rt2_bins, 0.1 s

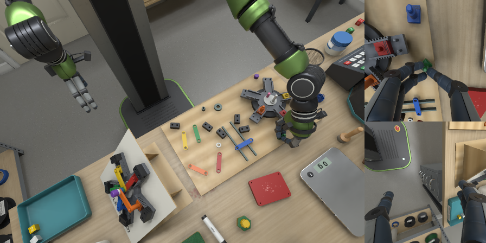R 191 -221 164, 29 0 -96, 96 0 29, 126, tips 0 -75 146, 12 74 147, -12 74 147. L 620 286 38, -5 2 -100, 96 -26 -6, 1, tips 0 11 145, 12 -11 147, -12 -3 144. Base. Camera 685 -86 697, -40 15 -90, 50 86 -8

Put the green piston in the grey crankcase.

0 128 128 128 128 128 128 0 128 128 128 128 128 128 128 128 128 129 128 134 128 128 128 255 128 128 128 128 128 128 128 128 128 128 128 128
